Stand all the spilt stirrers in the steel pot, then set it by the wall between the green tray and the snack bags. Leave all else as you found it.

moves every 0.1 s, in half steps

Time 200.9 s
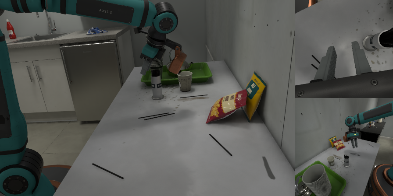C522 R491567486464587532538482591028

R470530444486476464500
R470532444487476462500
R471536447487476462500
R474538449486474464500
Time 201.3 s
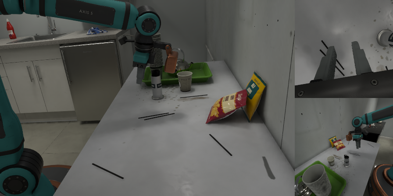C522 R486573477478595522522483596028

R476542453486474464500
R478544454484474463500
R480550458487476462500
R483554464487476462500
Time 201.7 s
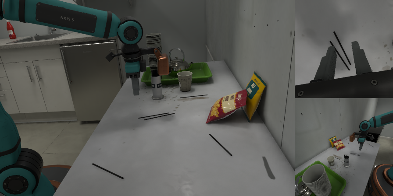C522 R482582467500600510500490600028

R490552476486476464500
R493544486487476465500
R497526493491484474500
R497510498496492488500
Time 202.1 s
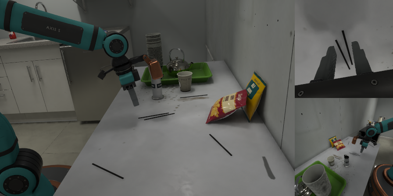C522 R481590464518598504485498599028

R500500500
hold
hold
R512522503502500489496
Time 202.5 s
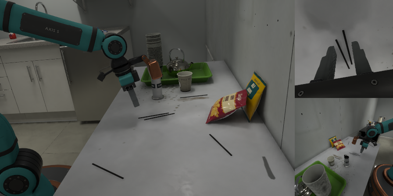C522 R481591464521598504484500599028

R527546506503500478500
R530564506505502472500
R522560503504502469500
R509546501506500470500
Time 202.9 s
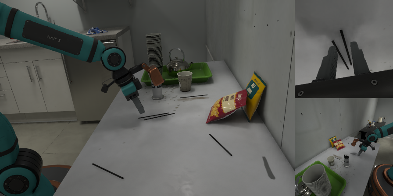C522 R486601465535594505484500599024

R502530501506500470500
R497516501504500479500
R498508499
hold
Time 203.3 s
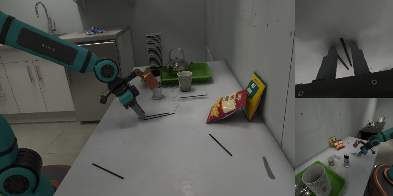C522 R486605465548588508484500599024

hold
hold
R497498501500500500476
hold
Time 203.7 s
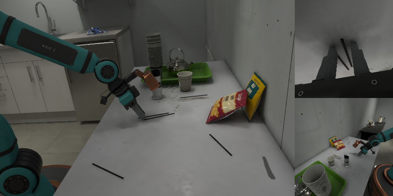C522 R486606465548588508484500599021

hold
hold
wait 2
R498476506504506512500
R498450513508514527500
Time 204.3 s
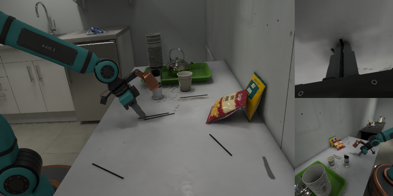C522 R486605465546588508485499599003

R498424521512518539500
R498414525513518542500
R497410529513518542500
R498410532513520542500
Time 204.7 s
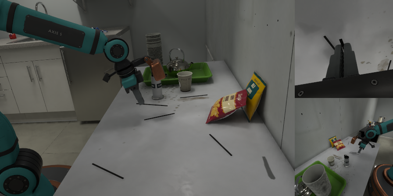C522 R486591469525596511498489599003

R498414535513520542500
R497416537513520542500
R498420539513518542500
R498422539514518541500
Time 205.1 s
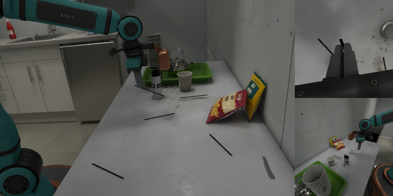C522 R486576476501599517514483598003

R499426540515518542500
R501428542514520543500
R503432543514520543500
R504436544513518542500
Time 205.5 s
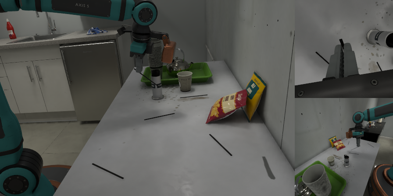C522 R486563483479594526531481593003

R504440544514518541500
R507446543513518542500
R510452546514520543500
R513458545514520543500
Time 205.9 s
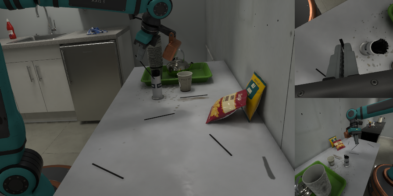C522 R488553491460584537546483587003

R520468542515520542500
R523478534512518539500
R517488521510512528500
hold
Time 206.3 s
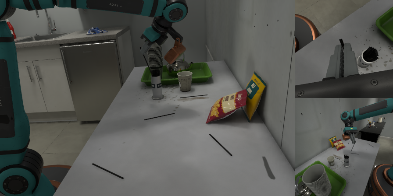C522 R492549498446569548558490581003

hold
hold
hold
R518506524504506512500
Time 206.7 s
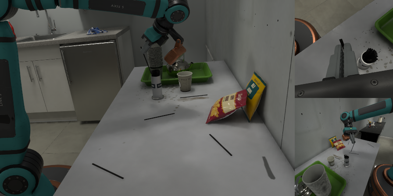C522 R492549498445568549559490580003

R536512546508514527500
R550516558512518539500
R549512550513518538500
R529510532509512526500
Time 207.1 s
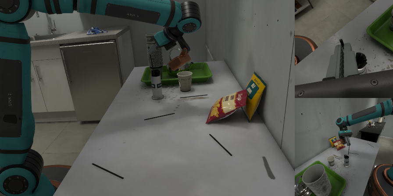C522 R500552507438553558567498574003

R513518516
R499532504
R497550501
R497564501
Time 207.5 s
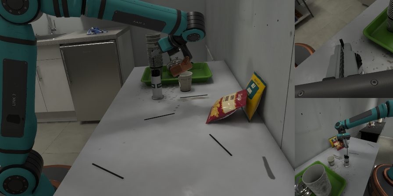C522 R502557509437549561569500572003

R498568499
R498562499
R498548499500500500517
R497528501
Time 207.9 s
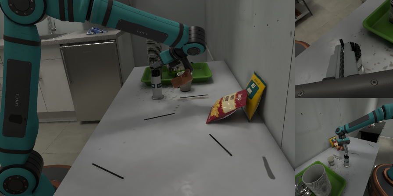C522 R502569509437548561569500572009

R497512501
hold
hold
hold
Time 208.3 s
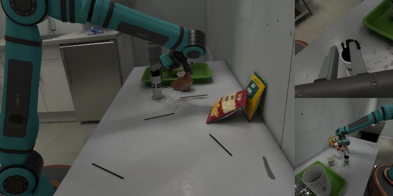C522 R502571509437548561569500572020

hold
R495490489496492485508
R491484477492484473500
R486484459490476464500
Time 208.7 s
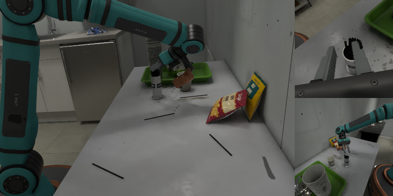C522 R501570508438554557566497575028

R482494447490476464500
R481506442491476463500
R478512439490476462500
R477514441490474462500
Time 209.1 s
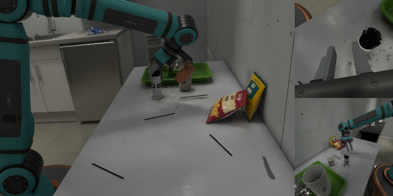C522 R498571498445571544552487584028

R480516441488474463500
R480518443488474463500
R480518443490476462500
R479520442490476462500
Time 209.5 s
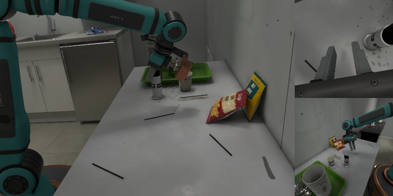C522 R495575486459586530532483593028

R479520442490476462500
R480522443488474463500
R481522446488474463500
R481524446490476462500
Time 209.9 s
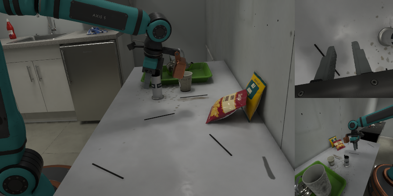C522 R491579476476595519513484598028

R479524445490476462500
R479526445490476462500
R481528446488476463500
R484532448490476462500
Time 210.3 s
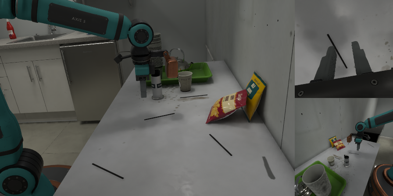C522 R488585466497599511494489599028

R485532451490476462500
R488532461490476462500
R492528473488476463500
R496518485492484476500
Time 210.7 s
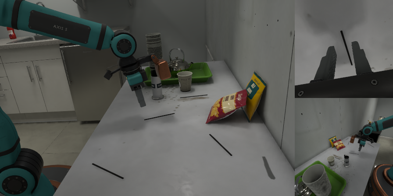C522 R487591460518598506478499597028

hold
hold
hold
hold
R514522504503500488496
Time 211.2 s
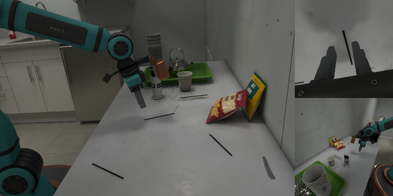C522 R487591459521598505476500597028

R529546507506500477500
R530564508507500471500
R521560504506500470500
R509548501507500468500
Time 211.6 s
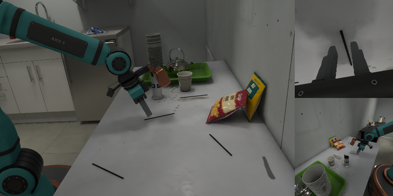C522 R492602460537592509476500597024

R500532500507500471500
R497516501506500480500
R497508501
hold
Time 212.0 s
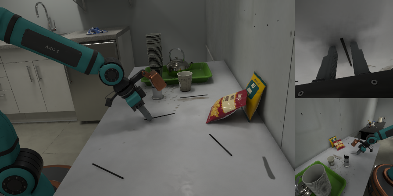C522 R492605461547587512476500597024

hold
hold
R498498499500500500476
hold
hold
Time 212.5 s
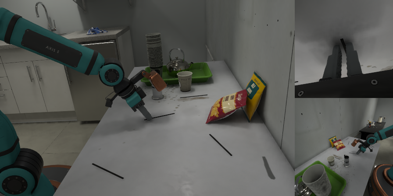C522 R492606460547588512476500597004

hold
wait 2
R498476506504506512500
R496454514507514526500
R496430521510518536500
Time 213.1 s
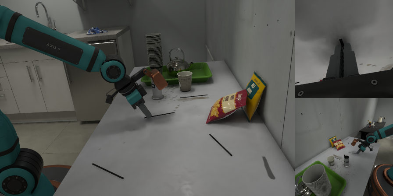C522 R492602461542590512480497598003

R492420526510520538500
R493414529510518538500
R490416532510518538500
R491420535510518538500
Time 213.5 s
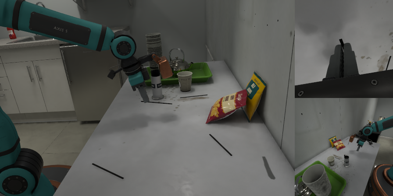C522 R491590466524596513492488599003

R490422537510518538500
R490424539510518538500
R489428541510520538500
R493432543512520539500
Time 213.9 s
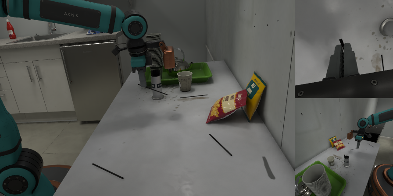C522 R489575473500598519509481598003

R493434543512518539500
R495438543512518539500
R495440543510518538500
R495442543509518540500
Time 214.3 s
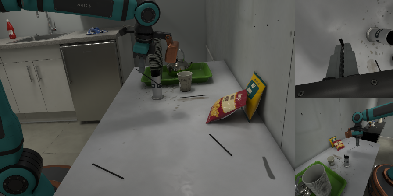C522 R488563481479594527526479594003

R498446542512518539500
R500450543512520539500
R503454543512520539500
R502458544512518539500
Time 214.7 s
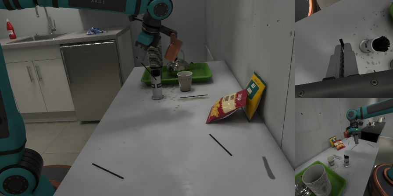C522 R489554489461585536542481589003

R506464545512518539500
R513472542510520538500
R518482534510518536500
R514490522508512524500
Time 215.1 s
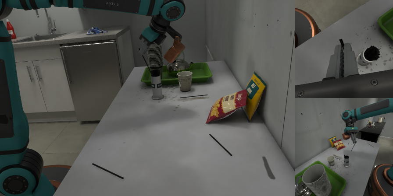C522 R491549497447571546556488582003

hold
hold
hold
hold
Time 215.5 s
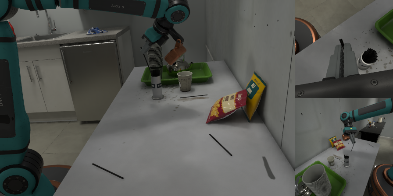C522 R492549498445567549558489581003

R518506524504508515500
R536512546507514529500
R552516559510520538500
R548512551512518537500
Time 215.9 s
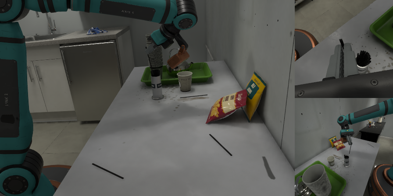C522 R498551504440558555565495576003

R529510532509514526500
R512518518
R501532506
R496550502
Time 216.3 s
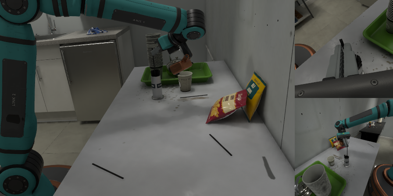C522 R502555509437548561569500572003

R498564499
R498568499
R498562499
R498548499498500499517
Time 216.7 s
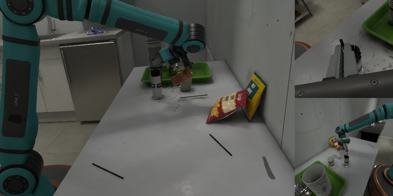C522 R502567509437548561569500572003

R497528498
hold
hold
hold
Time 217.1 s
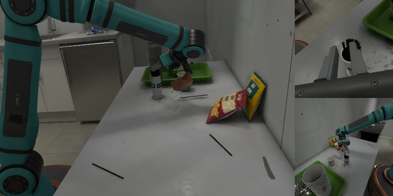C522 R502571509437549561570500572020

hold
R487490477494500491508
R474484449485498483500
R457486413480498477500
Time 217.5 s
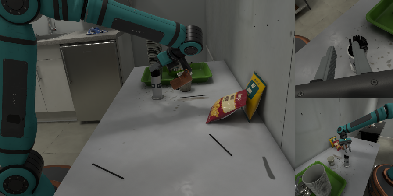C522 R499569503440556558569499572028

R447496392478496476500
R443508380478496476500
R441510376477496473500
R441514376477496473500
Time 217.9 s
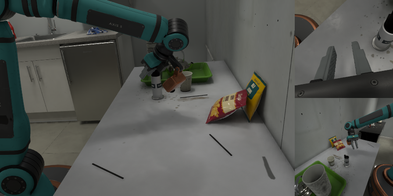C522 R489571482449571548568498573028

R441516376476496474500
R440520378476496474500
R440520378476496474500
R440520378476496474500
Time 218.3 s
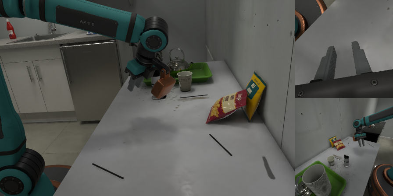C522 R479575460461584537566498575028

R441522376476496474500
R443524377476496474500
R440524378476496474500
R442524379476496474500
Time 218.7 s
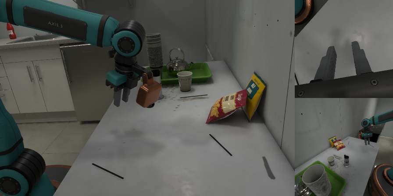C522 R469579438475594524564498576028

R442526379476496474500
R444528378476496474500
R443530380476496474500
R443532380476496474500
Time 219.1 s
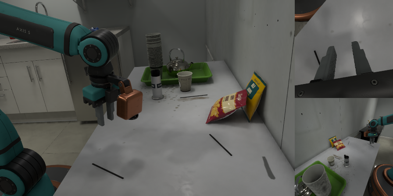C522 R459584416489599511562498578028

R445534384476496474500
R456536396475498476500
R466534417477498477500
R481522449482498483500
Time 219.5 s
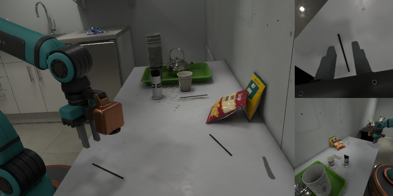C522 R451591399504600498561499579028

hold
hold
hold
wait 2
R500500500
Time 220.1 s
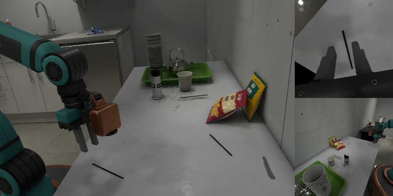C522 R451592397506600495561500580028

hold
R499500502
hold
hold
hold
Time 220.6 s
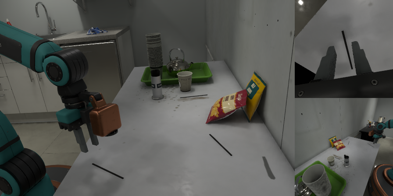C522 R451592397506600495561500580028

R507522493494500491496
R513546487488500482500
R513562487482500476500
R510560492482502476500
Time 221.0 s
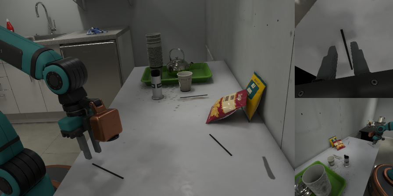C522 R453599395514598489561500580024

R504546498481502475500
R500530500482500476500
R497514501487500484500
R497508501494500491500
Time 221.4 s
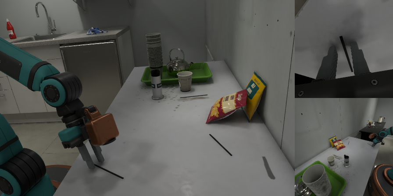C522 R454605395527594479561500579024

hold
hold
hold
R499500502500500500476
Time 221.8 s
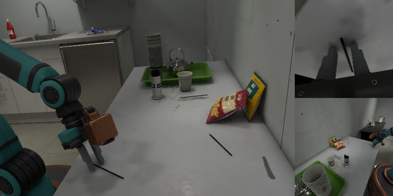C522 R454606395529593478561500579024

hold
hold
hold
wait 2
R504470512510504507500
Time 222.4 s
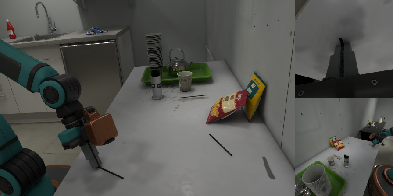C522 R454606395528593478561500579003

R508438527520508513500
R518412556528510519500
R524408579530510520500
R529412597530510520500
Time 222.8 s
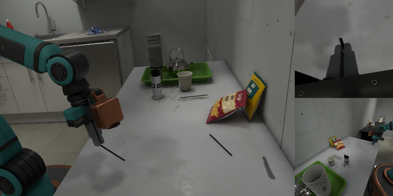C522 R457591405517598492566495575003

R532418603530510520500
R531424608532510521500
R533430609532510521500
R534434607532512521500
